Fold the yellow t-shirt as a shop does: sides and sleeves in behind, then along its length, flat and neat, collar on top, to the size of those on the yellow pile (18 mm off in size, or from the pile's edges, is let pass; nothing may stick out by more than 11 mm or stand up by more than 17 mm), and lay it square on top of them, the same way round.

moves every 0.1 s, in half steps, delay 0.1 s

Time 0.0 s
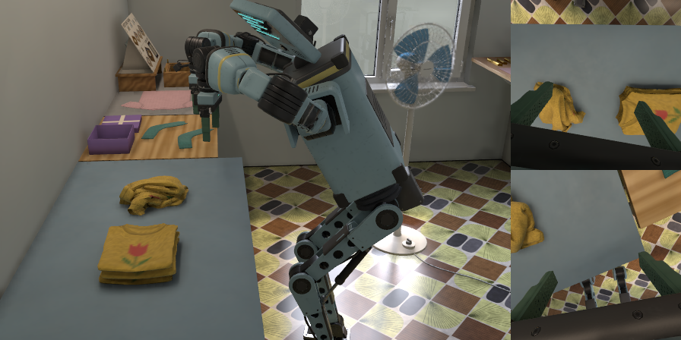C524 R452653738500600499515501599110e491610804 L469641642500600501485501401110e518598582

hold
B502503506
B506510520
B511518538
B514525551
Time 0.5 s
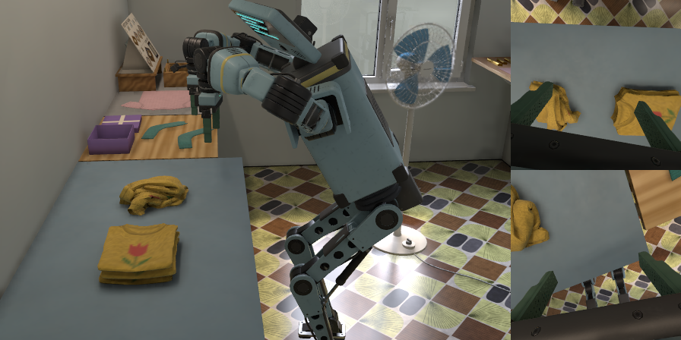C524 R449653731500600499512501599110e488610801 L470640636500600500489500401110e520598580

B515527555
B513524549
B510517535
B505508516
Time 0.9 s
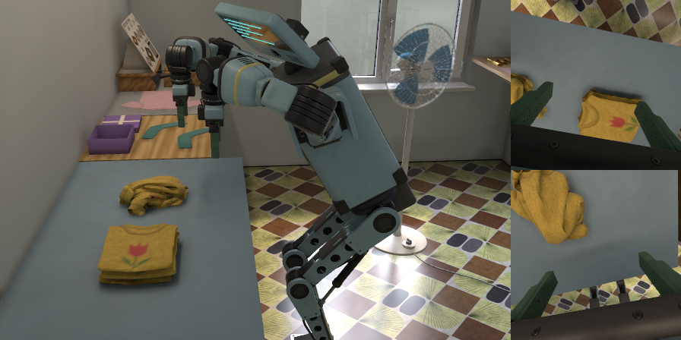C524 R440653700500600500496500600110e468610776 L475641610500600501504501400110e533598563

hold
hold
hold
hold
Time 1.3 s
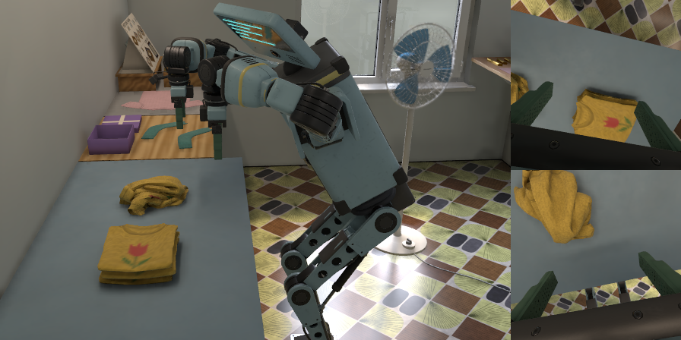C524 R440653699500600500495500600110e464610771 L476641608500600501506501400110e536598560

hold
hold
hold
hold
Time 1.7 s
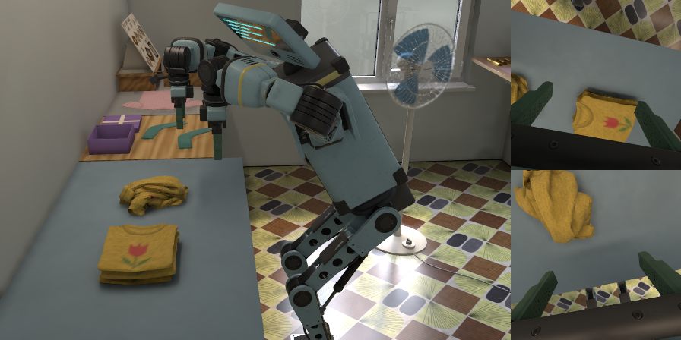C524 R440653698500600500495501600110e464610772 L476641608500600501506501400110e536598560

L500500498500498500500
L498498494502496502500
L498496490502492502500
L498496488504488504500
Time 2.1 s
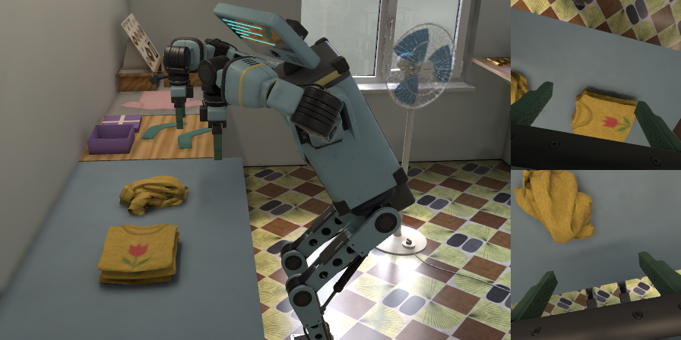C524 R440653698500600499495501600110e464610771 L475640607499600502508502400110e536599560

L496496484504486504500e516506494
L494496480506482504500e518506494
L493494476508480506500e520514492
L493494472508476508500e522520489
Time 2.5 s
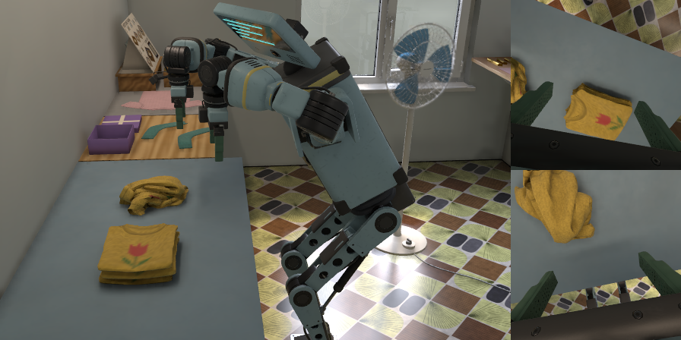C524 R440653698500600499495501600110e464610771 L474639603496600506520506402110e539600558

L493494470510474508500e524522489
L491494468512472506500e526524487
L491496466514470506500e522528487
L489498466516466508500e522534487
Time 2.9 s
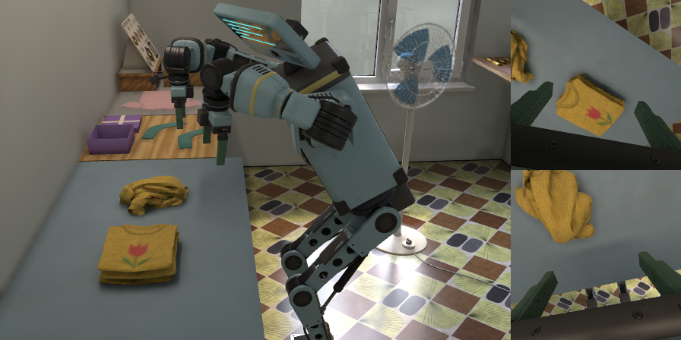C524 R440653698500600499495501600110e464610771 L473638597489599512539516409110e544605556

L489500466518466508500e520538488
L487500464518466506500e518540488
L485502464520466506500e514540490
L483508468522464503500e508546490
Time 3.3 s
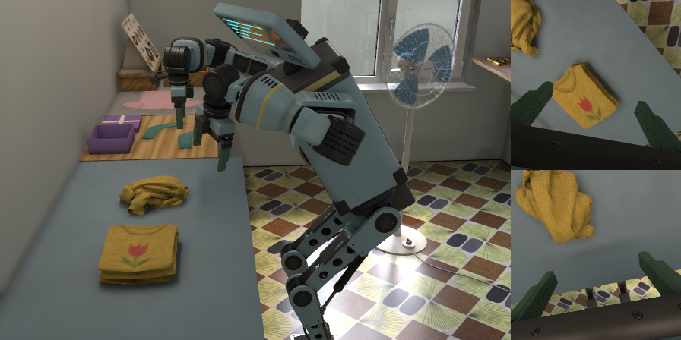C524 R440653698500600499495501600110e464610771 L470638589480595522559530425110e548613553

L481510470524464503500e504552490
L477512473526466503500e498552492
L473512479528468501500e490550494
L468514485528470499500e484552496
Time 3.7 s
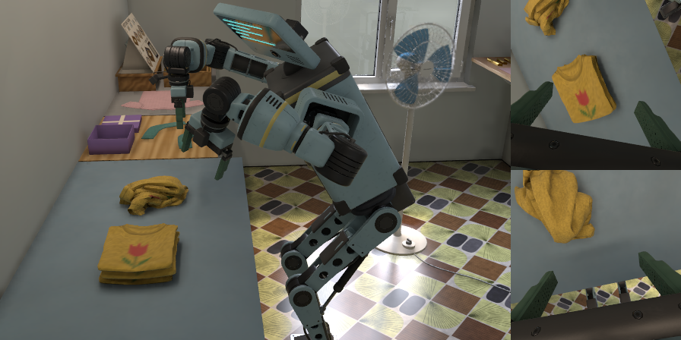C524 R440653698500600499495501600110e464610771 L467640583471590532574542447110e550624551

Re502498500 L464516491528470497500e478552497
L460516499528472495500e470552499
L454512507528474495500e460550503
L448512513526476493500e458540505
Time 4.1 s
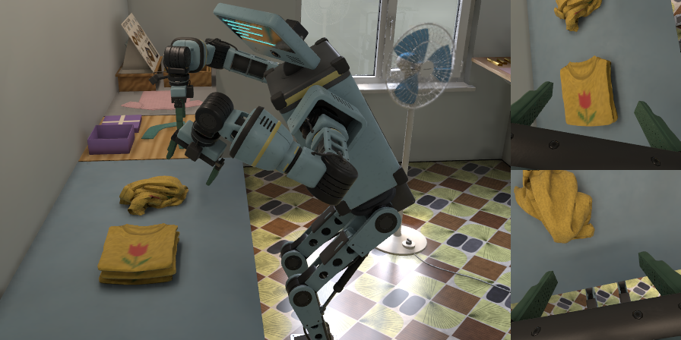C524 R440653698500600500495500600110e464610771 L458643581464582545584549478110e545636550

L447510521526480493500e454532507
L443504529524482491500e444530511
L441500535522484491500e440522513
L439496544520484490500e436516518
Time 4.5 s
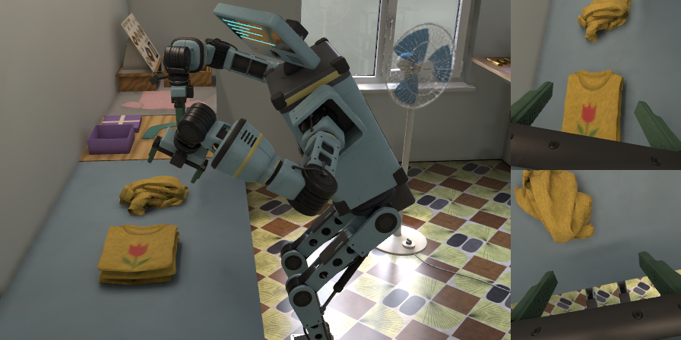C524 R440653698500600500495500600110e464610771 L448645585462575554589546498110e534644552

L439492550518486490500e434508520
L439486556514488490500e435496522
L442488561510490488500e433490526
L442494573508494484500e427484532
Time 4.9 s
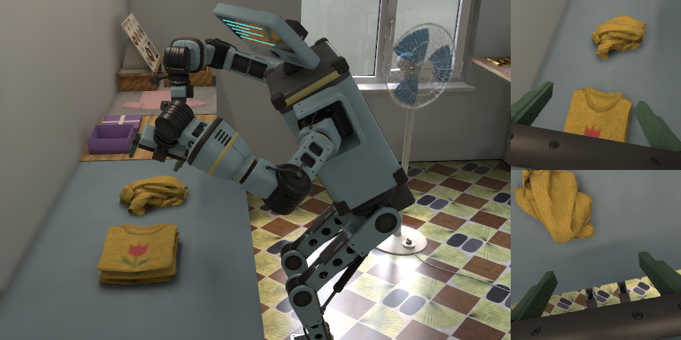C524 R440653698500600500495500600110e464610771 L433643597463571560592536515110e520646556

L444508585502498480500e421482540
L448522591495504478500e417480548
L458534593489508478500e423480552
L468540591485508478500e429476554
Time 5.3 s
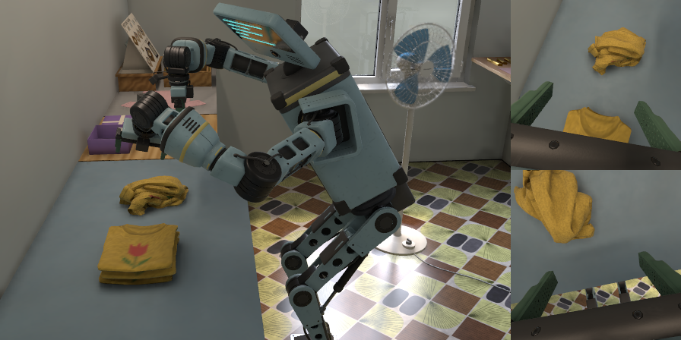C524 R440653698500600500495500600110e464610771 L421646615475576560597521514110e502642565

L474538587481508478500e433470558
L478534581478508481500e441466559
L482528572476506485500e446466561
L486522562476504487500e452464561
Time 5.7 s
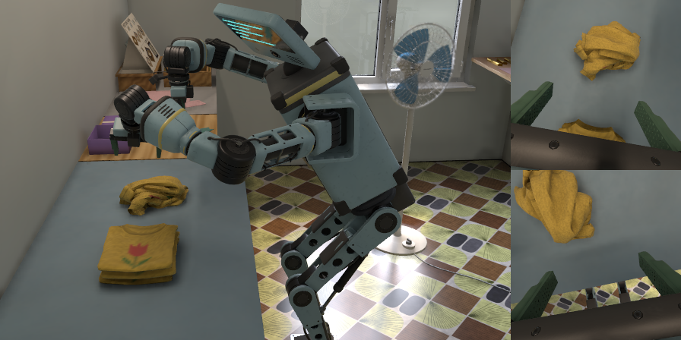C524 R440653698500600500495500600110e464610771 L415654634491587549600507506110e487635578

L489520552474502489500e461464557
L491516544472502493500e467464555
L491512538474502495500e469464555
L491508532476500497500e475462551
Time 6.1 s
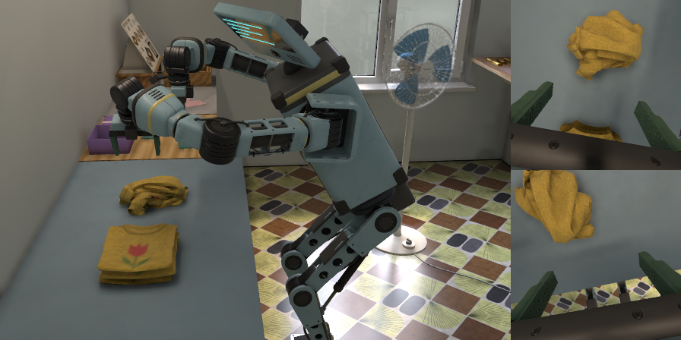C524 R440653698500600500495500600110e464610771 L413658645500595531600500503110e478628591

L493504524476498499500e481468546
Re500496498 L492498520478498501500e485468542
L494500514480498500500e487474538
L494498512482498500500e491478534
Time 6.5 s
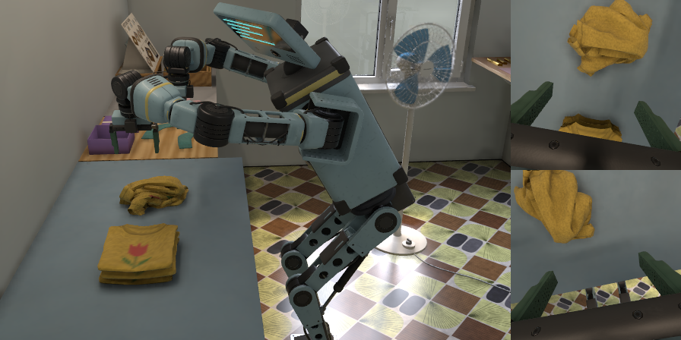C524 R440653698500600500495500600110e464610771 L411659651501599514600498504110e474620601

L494496508484498500500e493482530
L494496506486498502500e495480526
L496496504488498502500
L498498502492498500500
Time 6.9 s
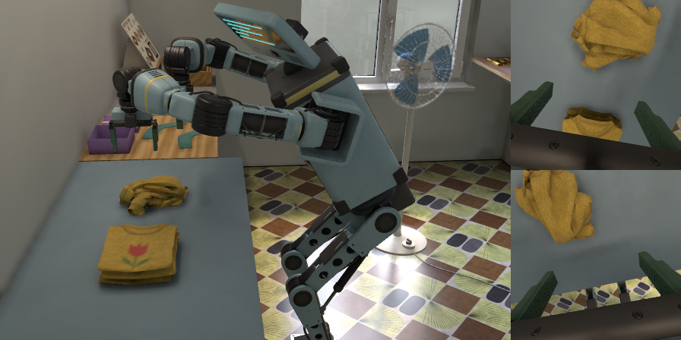C524 R440653698500600500495500600110e464610771 L410659653500600503600500506110e473616608

L498496502
hold
hold
L500508500500500500497
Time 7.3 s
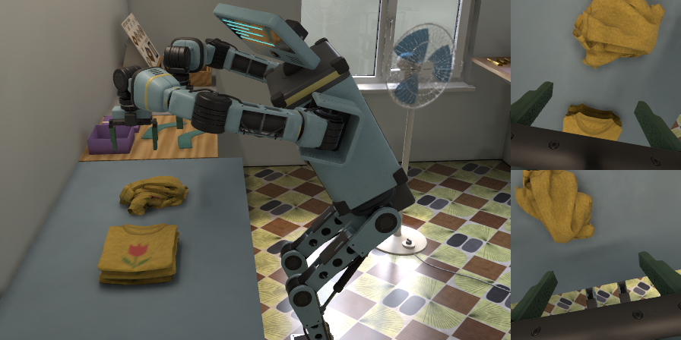C524 R440653698500600499495501600110e464610771 L410658653500600500600500507110e472615610

L498518500500500500487
L494536500
L490550500500500500487
L488562502
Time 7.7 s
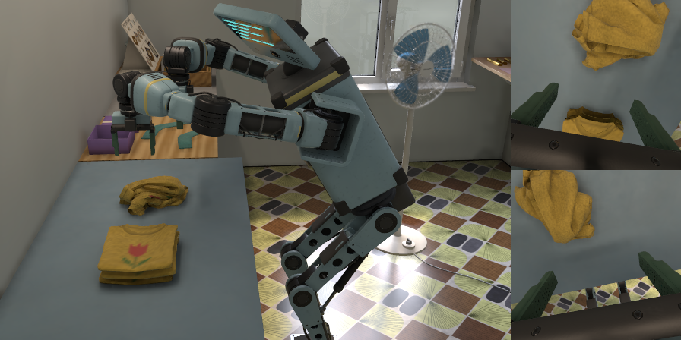C524 R440653698500600499495501600110e464610771 L409664653500600500600500507090e472617610

L486568502500502502486
L486572502
L486572502500500500487
L486574502
